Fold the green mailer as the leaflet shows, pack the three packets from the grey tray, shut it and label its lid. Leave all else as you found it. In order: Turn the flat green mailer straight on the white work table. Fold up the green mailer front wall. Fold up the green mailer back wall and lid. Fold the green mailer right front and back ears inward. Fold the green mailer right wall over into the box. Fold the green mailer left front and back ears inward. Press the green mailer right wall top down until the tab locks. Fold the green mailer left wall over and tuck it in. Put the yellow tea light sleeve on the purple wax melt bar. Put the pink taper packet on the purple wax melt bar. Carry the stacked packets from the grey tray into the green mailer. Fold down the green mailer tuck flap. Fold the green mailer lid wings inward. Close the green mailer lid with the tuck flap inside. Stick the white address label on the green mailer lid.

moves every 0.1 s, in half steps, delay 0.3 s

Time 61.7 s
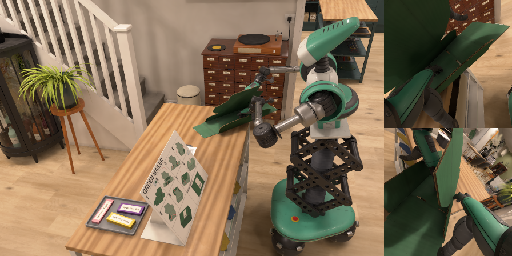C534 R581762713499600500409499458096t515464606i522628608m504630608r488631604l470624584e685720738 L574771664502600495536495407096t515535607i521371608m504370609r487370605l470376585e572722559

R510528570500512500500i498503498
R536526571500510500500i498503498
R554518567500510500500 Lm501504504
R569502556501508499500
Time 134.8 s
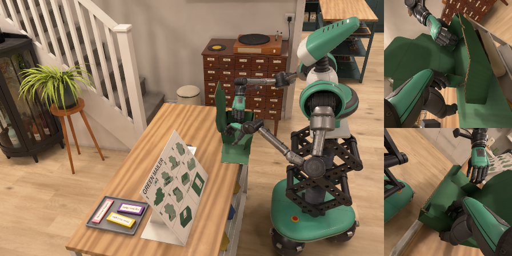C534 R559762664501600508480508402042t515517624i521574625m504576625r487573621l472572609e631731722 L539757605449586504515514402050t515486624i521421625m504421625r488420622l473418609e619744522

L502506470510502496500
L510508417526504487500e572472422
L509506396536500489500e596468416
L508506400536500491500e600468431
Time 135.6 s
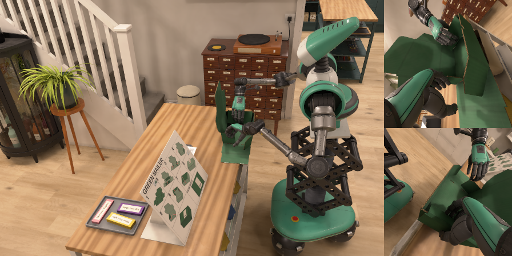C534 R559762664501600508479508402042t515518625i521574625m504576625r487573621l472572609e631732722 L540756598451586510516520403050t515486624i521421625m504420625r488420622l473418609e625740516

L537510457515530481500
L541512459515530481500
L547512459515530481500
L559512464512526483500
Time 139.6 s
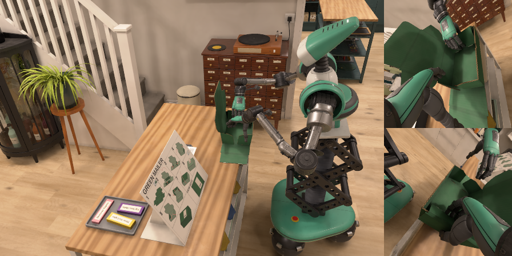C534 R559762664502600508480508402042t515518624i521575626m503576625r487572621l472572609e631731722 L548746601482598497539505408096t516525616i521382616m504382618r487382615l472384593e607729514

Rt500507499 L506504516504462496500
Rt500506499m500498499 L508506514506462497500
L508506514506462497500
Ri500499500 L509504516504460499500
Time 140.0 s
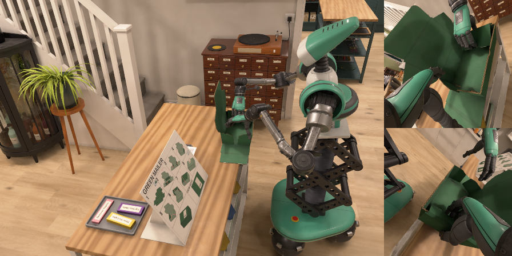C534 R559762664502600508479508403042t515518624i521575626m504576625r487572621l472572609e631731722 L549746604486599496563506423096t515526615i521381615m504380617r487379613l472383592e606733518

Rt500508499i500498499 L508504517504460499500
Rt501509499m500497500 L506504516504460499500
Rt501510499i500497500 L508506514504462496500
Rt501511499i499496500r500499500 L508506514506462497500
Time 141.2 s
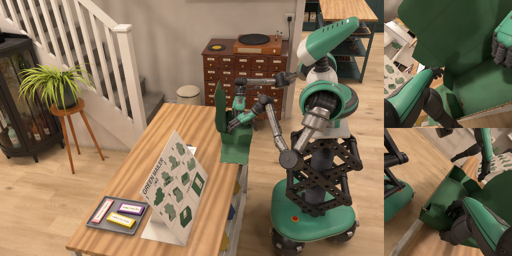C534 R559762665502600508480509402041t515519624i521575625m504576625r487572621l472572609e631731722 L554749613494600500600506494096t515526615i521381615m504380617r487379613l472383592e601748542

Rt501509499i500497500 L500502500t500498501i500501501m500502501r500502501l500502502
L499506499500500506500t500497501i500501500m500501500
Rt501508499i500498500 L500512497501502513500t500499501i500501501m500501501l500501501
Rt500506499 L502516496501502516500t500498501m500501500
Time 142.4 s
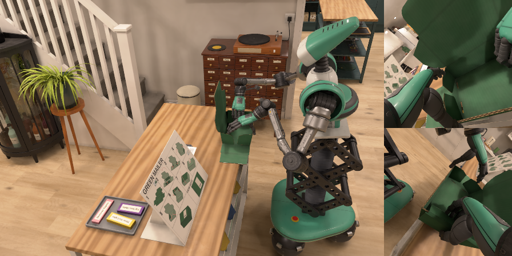C534 R559762664502600508479509403042t515518625i521575626m503575625r487572621l472572609e631731722 L552753613482598500598518495096t515524616i521382617m504381618r488381614l472384594e605747537

R500492497471502507500t500499500i500502500m500503500r500503500l500503500 Li500503502m500503502r500501501l500502502
R499494499480502505500t500499500i500502500m500503500r500503500l500503500 L503504500500500497500t500497502i500503501m501502501r500506504l500506505
Rt500498500i500504500m500503500r500504500l500504500 L507506499499500496500t500489504i500506502m501505501r500506504
L509508497499500493500t501482507i500509503m501507502
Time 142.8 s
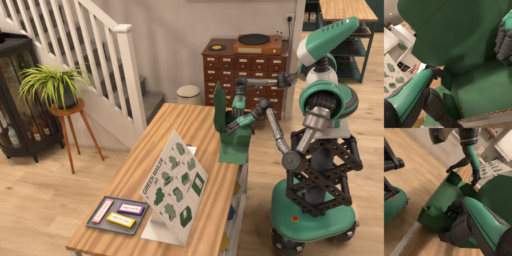C534 R559761663499600494478494403047t515515625i521576626m503577625r487573622l472574609e635733723 L551754613487599501599513495096t515524616i521383617m503380617r488381614l472385594e604748538

R500500500t500500499 L509508497t501483506
R500500500i500501500m500501500 L507508499500500494500t501486504i500506502
Lm500504501r500501501l500501500
Rt499502500i500499500 Lt500496500i500502501m500504502r500502501l500502501
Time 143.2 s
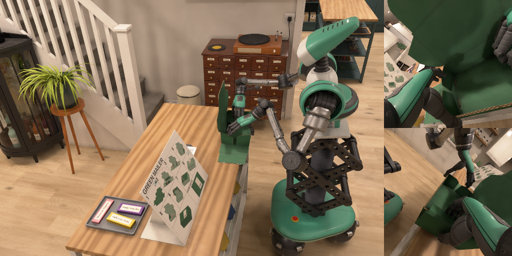C534 R559760663497599488478487403054t515511625i521580626m503580625r487577621l472578609e637735723 L552754613488599500599512495096t515512621i521391621m504384618r488387618l472390599e604748538

Lt500502499i500499500r500503502l500502501
Lt500506499i500497500m500503503l500502501
Rt500502500 Lt500508498i500496499r500502501l500502502
Rt500503500 Lt500507499r500502501
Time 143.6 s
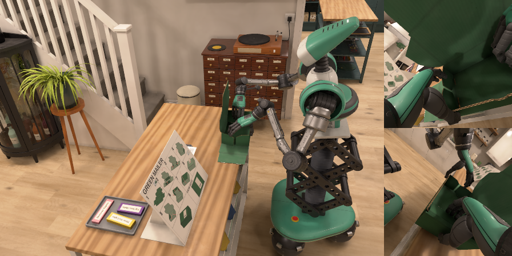C534 R559761663497599488478487403054t515511624i521581626m503581625r487577621l472578609e637735723 L553754613489599500599511495096t515504623i521395622m504385619r488389619l472392599e605748538

Lt500505499i500498500
Ri500499500 Lt500505498i500495498m500501500r500496498l500497498
R501500499 Lt500507497i500495498m501500501r500493496l500495496
Rt500503500 Li500496498m501500500r500493496
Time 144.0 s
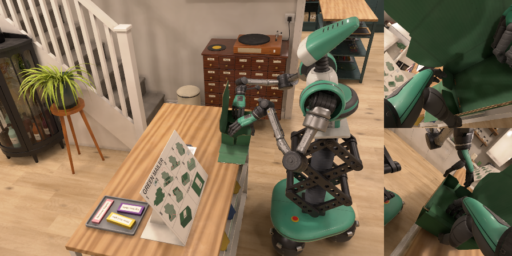C534 R559760663497599488478487403054t515512624i521581626m503581625r487577621l472578609e637735723 L553754613489599500599511495096t515514621i521391621m503385620r488392621l472394601e605748538

Ri500498500 Ll500496497
hold
Rt500503500 Lm501501501
hold
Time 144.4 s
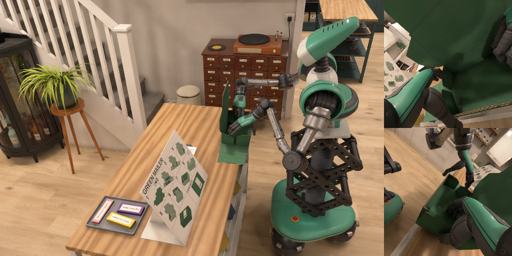C534 R559760663497599488478487403054t515512624i521581626m503581625r487577621l472578609e637735724 L553754613489599500599511495096t515520618i521386619m503384619r488385617l472392599e605748538

Ri500498499 L497504500t500497501i500503501m501504503r500503502l500502501
Rt500504500 L494502500t500495502m501500500
L492500500t500487504i500506502m500502500r500505503l500504503
Ri500499500 L490498501t501476506i500511504m500505501
R499500499506502497500t500502500m501499500l500501500 L493498501t501465504i499517504m500509502
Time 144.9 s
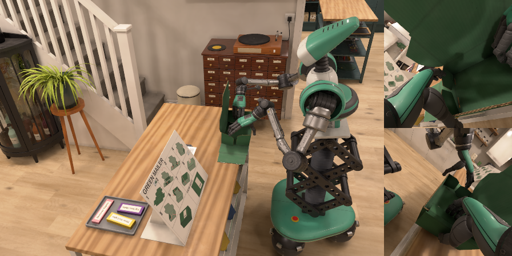C534 R559760663497599488478487403053t515512624i521580625m503581625r487577621l472578609e637735724 L553754613489599500599511495096t515520618i521386619m504384620r488385617l472389597e605748538

R499504496519504496500t501510499i500495500m501497499r500498500l500499500 L497498500i499513503
R499510496530506494500t501522496i500489499m501494499 Lt500518497i500492499m500501503r500501500
R501514499536504491500t502532492i500483497m500492498 Lt500534495
R503512503533500491500t502529491i499483496m500493498
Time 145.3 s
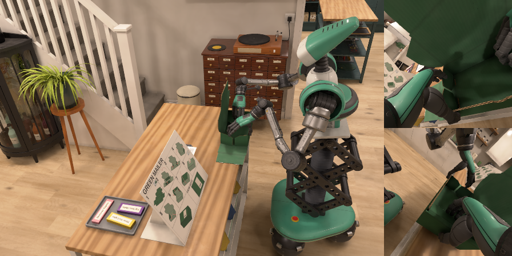C534 R559761663498599489477489403052t515513624i521580625m504581625r487577621l472578609e637734724 L552754613490600500599510495088t515497625i521399624m504389621r488389620l472392600e604748539

R503512506529500493500t502525492i499479495m500489499r500498500l500499500 Lt500509497
R503514509524500494500i499477494m500491499r500493500l500493500 Lt500499500
R502518511519500494500i500477494m500490499r500492500l500493500
R504522516512500495500t503524490m500492498
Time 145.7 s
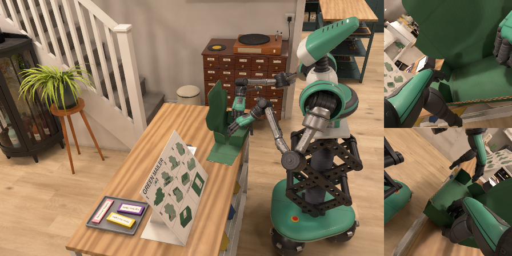C534 R559763664503599510475511404026t515531622i521573624m504572623r487576622l472577609e631732722 L551754613490600500599510495096t515516621i521392623m504390623r488390620l472393600e604748539

R504526519506500497500t503525490i500481495m500494499
R506528519t504527489i500484496
hold
L497500503
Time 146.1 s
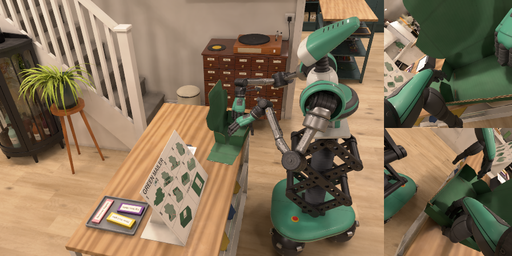C534 R559763664505598521475522406024t515530623i521569624m504569624r487568622l472570609e628730721 L552754612490600500599510495096t515515621i521391623m504390624r488390620l472393600e604748539

R504528513504500496500
hold
hold
hold
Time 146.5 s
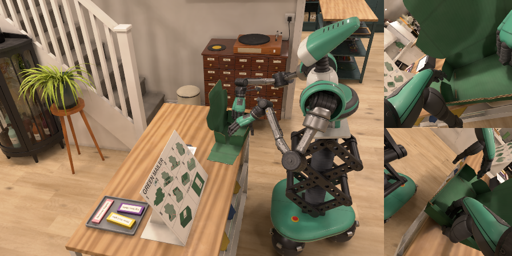C534 R559763665504598520475521405023t515531622i521570624m504570624r487567621l472570609e629730722 L552754612490600500599510495096t515515621i521391623m504390624r488390620l472393600e604748539

hold
L497498506
hold
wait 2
L496486504t500505497i500494497m500495497r500494497l500495496
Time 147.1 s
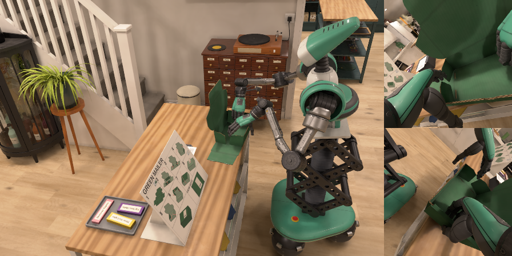C534 R559763665505598520475520405023t515532622i521570624m504570624r487567621l472570609e629730722 L552753612490600500599510495096t515515621i521391623m504390624r488390620l472393600e604748539

L491474505t500510495i500489493m500489493r500492495l501494495
L489480502500506503500t501515492i500484489m500488492r500489492l499490492
L489496500500510506500t500512492i500488491m500487491r500487490l498489489
L489504497501514507500t497507494i500493494l498492492
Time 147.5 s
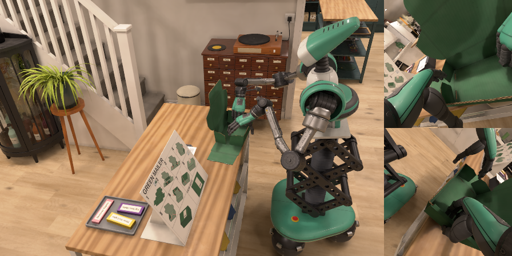C534 R559763665504598520475520405023t515532622i521570624m504570624r487567621l472570609e629730722 L551752613490600500599510495096t515518620i521388621m504387622r488387618l472390598e603748540

L490506498503514509500t499503496l499495495
L489508497501514507500
L487508498501512507500
L480508502500512506500
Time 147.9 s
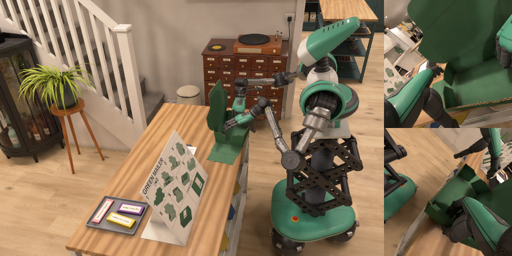C534 R559763665505598520475520405023t515532622i521570624m504570624r487567621l472570609e629730722 L549750612487599502598514488096t514532611i521374610m504373612r488373608l470378587e603747538

L474510508501510504500
L466514513500506500500
L463516516499502496500
L471514513497500491500
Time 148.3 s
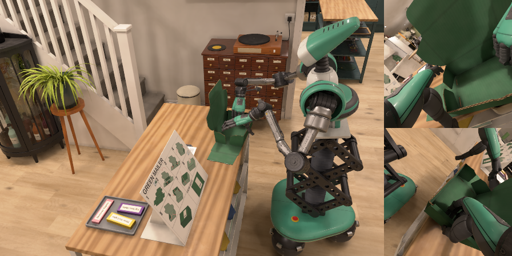C534 R559763665504598520475520405023t515532622i521570624m504570624r487567621l472570609e629730722 L546752612482598504596518479096t515533609i521373610m504372611r488372607l470377586e605745532

R504526513504500496500t503520493i500487497m500495499 L487512509498500489500
R500516503496510498500t501507498i500496499m500498499 L496508504t501499500
R495506494486520502500t500499500i500501500m500501500r500501500l500501500
R493498490477522508500t500499500r500502500l500502500
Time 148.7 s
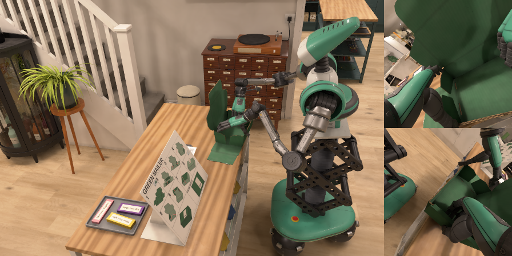C534 R559763665505598520475520405023t515532622i521570624m504570624r487567621l472570609e629730722 L541754614486599503596514477096t514535608i521373610m504372611r488372607l470377586e603745535

R492490486471516510500t500500499i500503501m500503501r500503500l500503500 Lt501499501i500503502m500504502r500503502l501503503
R495486488468510513500t501501499i500503500m500503500r500503500l500503500 L499502499500498500500t501497502i500502501m500503501r500506505l502506506
R497486491468504513500t501497499i500506500m500506500r500506500l500507500 L502500496t501495504i500502502r500506505
R500492497478502509500t501491501i500509501m500510501r500511500l500509500 L503498497500500497500t501495504i500502501m500502501
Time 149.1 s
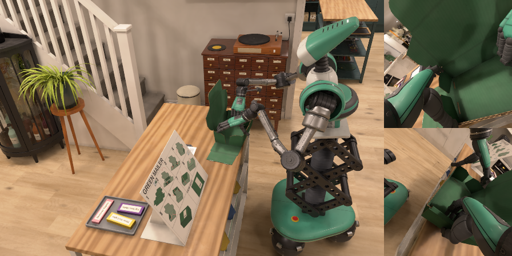C534 R559763664503600508463508407031t514526623i521572624m504571624r487569622l472571609e632732723 L541755615488599503597512477096t514535607i521374610m504372611r488372607l470377586e602745536

Rt501491501i500507501m500507501 L504498499l500501501
Rt501492501i500504501r500505500 L501498499499500499500t501496502i500502501m500502501r500502501l500501501e494494497
Rt500498500i500502500r501500500 L502498496499500499500
Rr500499500 L500498497r500501501l500501501
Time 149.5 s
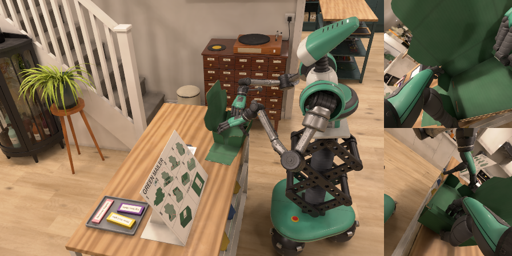C534 R558760661496599490461489409048t515518624i521580625m504580625r487579622l472580609e639735724 L541755614490599503597511477096t514531611i521377612m504376613r488379612l472383592e602745536

Lt500499501
Rr500499500
Ri500499500
hold
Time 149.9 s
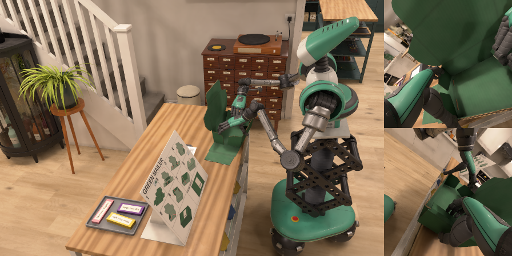C534 R558760661496599490461489409054t515514624i521583625m504582625r487580622l472582609e639735724 L541754614490600502597510477096t515528612i521378613m504377613r488380614l472384593e601744535

Rm500500501
Ri500499500
hold
Lt500499501i500501501m500501501
L503500497
Lr500501501
Lt500499501l500501501
Lt500498502i500501501m500501501r500501501
Rm501499499 Lt500503499i500500501r500502501
Lt500499501i500503503m500503504l500501501
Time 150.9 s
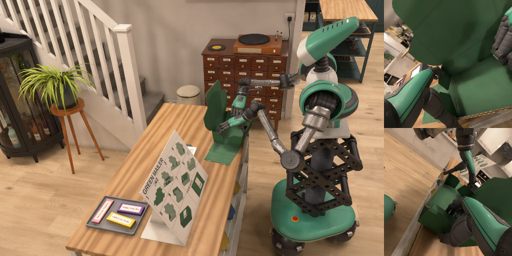C534 R558760661496599490461489409054t515514624i521583625m504582626r488580622l472582609e639735724 L542754613490600502597510477096t515527613i521379614m504378614r488380614l472384593e601744535

R500500500 Lt500498501i501504503m500504503
Lt500496502m500504503
Lt500495503i500503502m500502501
R499500499501500499500t500503500i500497500m499500500r500497500l501497500 Lt500493503i500505502m500502501
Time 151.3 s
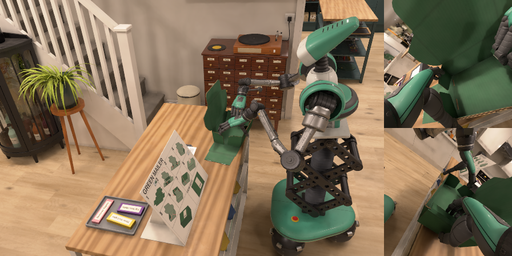C534 R558761661496599490461489409053t515514624i521583625m505582625r488580622l472582609e639735724 L541755613490600502597510477096t515527614i521380615m504379616r488382615l472385594e601744535

R497504497510500496500t500505500i500495500r500496500l501496500 L503496500503500503500t500498501i500501500m500499499r500498498l500498498
R497506494516502494500t500500501i500499500r500498500l500498500 L503492500503500506500t499505497i500494496m500495496r500495496l499495496
R496508493520504492500t500505500i500498500m500498500 Lt499511495i500490494m500493495r500493495l499494495
R496508493520504492500 L500498500t499509495m500494496
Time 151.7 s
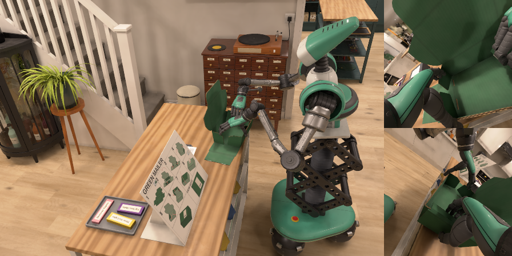C534 R558761661496599490461489409052t515514624i521582625m504582625r488579622l472581609e639735724 L542755613490600502597510477096t515521618i521385618m504383619r488383615l472386595e601744535

Rt500507499i500496500m500497500r500498500l500498500 L494500503501500501500t501505496
R499502499506502497500t500508499i500495500m500497500r500497500 L488500505i500499499
Rt501509499i500494500m500497500l500497500 L486500508
R500500500500500500500t501510499i499494499m500497500r500497500 L488500508
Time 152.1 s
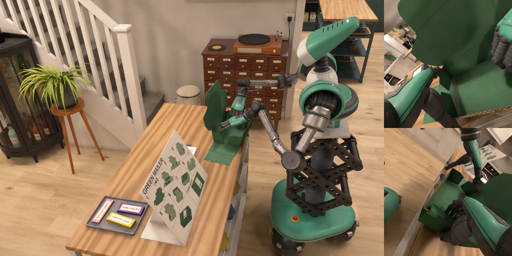C534 R557762660501600502459503409048t515517624i521579625m504580625r488577622l472579609e634734722 L542753613488599503597513477096t514529614i521377613m504377614r488376610l471381590e602744534

Rt501511499i499493499m500496500l500498500 L493506504499500496500
R501500499497500500500t501508499i500495500m500497500 L499508501496500493500
R501498499490500504500t500501500i501500500m500501500r500501500l500501500 Lt500499501
R500496497483500508500t500498500i501502500m500502500r500502500l500502500
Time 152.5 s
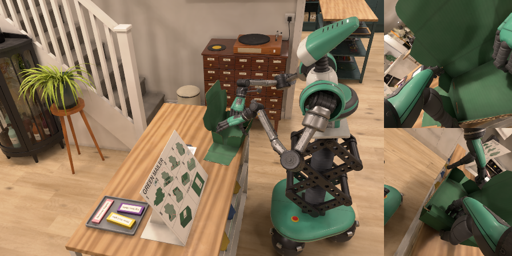C534 R557762660502600505458505409042t515520624i521577626m504578625r488574622l472576609e633733722 L539754615487599504596513477096t515531611i521376612m504376613r488376610l471381590e601744536

R499494499480500511500t500498500i500503500m500503500r500503500l500503500
R499492499481500509500t500498500i500503500m500503500r500503500l500503500
R500494500488500505500t500499500 L504502499
R500498500i500501500 L507506496
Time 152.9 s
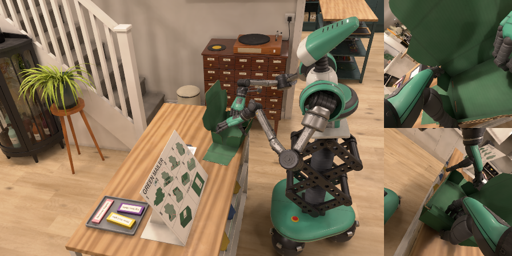C534 R557762660500600499458499409043t515519624i521577626m504578625r487575622l472576609e635735722 L539755615491600502597509477096t515531612i521376612m504376613r488376610l471381590e600745537

Rm500501500r500501500 L509506495501500501500
L507504496
Rt500500499
L503502500
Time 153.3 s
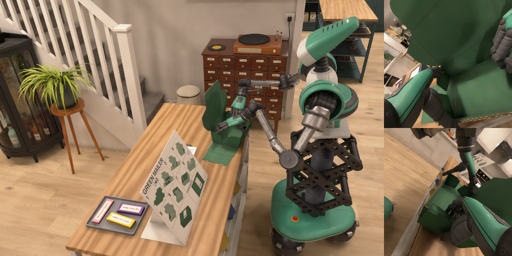C534 R557761659495599490458489410049t515516625i521581626m504581625r487577622l472579609e639736723 L540755615490600502597510477096t515530612i521376612m504376613r488376610l471381590e600745536

Rt500501499
Rt500501500 Lr499501500
Ri500499500 L500500500
hold
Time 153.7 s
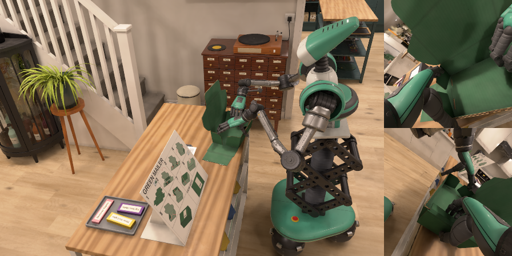C534 R557761659495599490458489410050t515516624i521581626m504581625r487578622l472579609e639736723 L541756614490599502597511477096t515530612i521376612m504376613r488375609l471381590e602745535

hold
L499490499499500496500
L497478500496500490500
Rm500499500 L492474497496502487500r501500501
Rm500498500 L486476494495504486500r501500500
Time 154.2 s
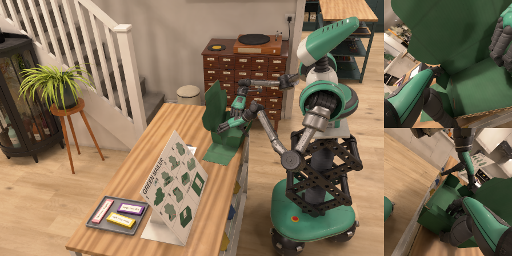C534 R557761659495599490458489410050t515516624i521581626m504581625r487578622l472579609e639736723 L541756614490599502597511477096t515530612i521376612m504376613r487375609l471381590e602745535

Rt499501501 L481480488496506484500
L481482488498508486500
Ri500499500 L488488492
Rm500498500
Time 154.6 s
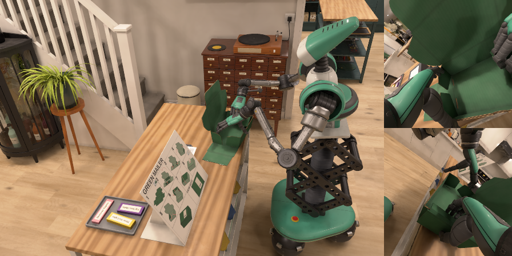C534 R557761659495599490458489410050t515516624i521581626m504581625r487578622l472579609e639736723 L540752613498600500597502476096t515530612i521376612m504376613r488375610l471381590e597743539

hold
Rt500502499i500499500 L500500500500500500500
Rm500498499
Lt500495503i500505504m500505504r500504504l501504503
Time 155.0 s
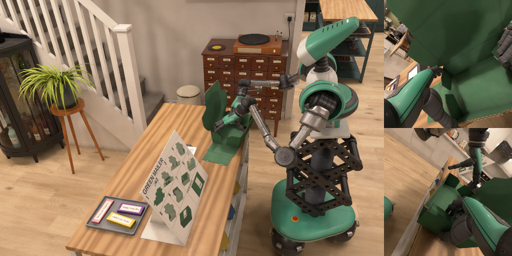C534 R557761659495599490458489410049t515516625i521580626m504580625r487578622l472579609e639736723 L537749612504600499596496472096t515530612i521376612m504376613r488376609l471381590e594742540

L496496501
Ri500501500 L494494503i500505504m500505504r500505504
Rt501502500i500501500 L493494501
Ri500501500 L496502501t500499501
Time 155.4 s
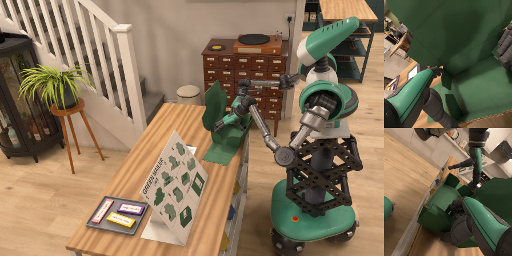C534 R557761659495599490458489410048t515516624i521580626m504579625r487578622l472579609e639736723 L537750612504600499596496472096t515529613i521377613m504377614r488376610l471382592e594742540

Ri500499500 L497508500t500501499i500502500m500501500
Ri500499500 L501512499t500497501i500504501m500502500
Rm501500500 L507510496t500501500i500499500m501500500
L512508495t500500501m500499500
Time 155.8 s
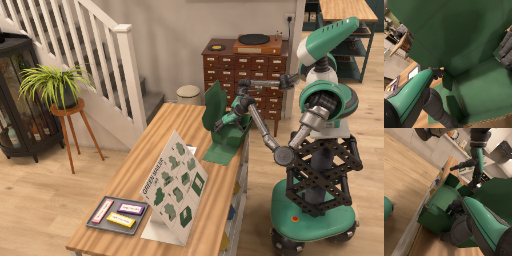C534 R557761660495599490458489410048t515517624i521581626m504579625r487578622l472579609e639736723 L536749612504600499596496472096t515525616i521382617m504382618r488381614l473387596e593741540

Rt500501500 L512510495i500498499
L509510495501500501500
Rm499499501 L506512497503500506500
L504514499504500510500m501502501
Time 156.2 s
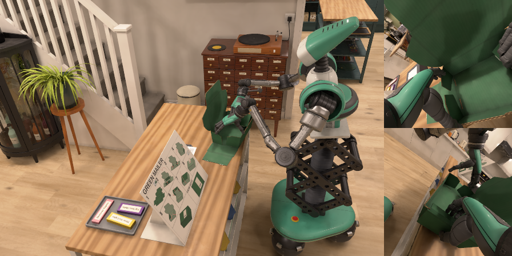C534 R557761660495599490458489410048t515517624i521580626m505579625r487578622l472579609e639736723 L537751612504600499596496472096t515525616i521382617m504380618r488381614l473387596e595742539

L503514500502502511500m501503501
L503514500502502511500
L501514499504500513500
Rm500500499 L501512499504500510500
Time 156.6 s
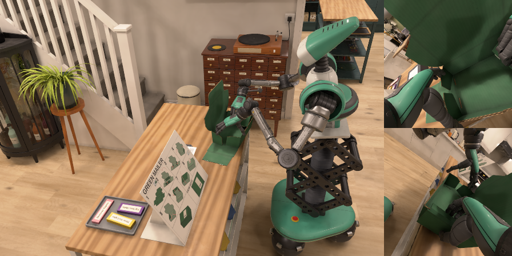C534 R557761659495599490458489410048t515517624i521580626m504579626r487578622l472579609e639736723 L538752611498600501596502472096t515524617i521382617m504380617r488381614l473387596e598743536

hold
Lt499500500m500503502
Lt498499500
hold
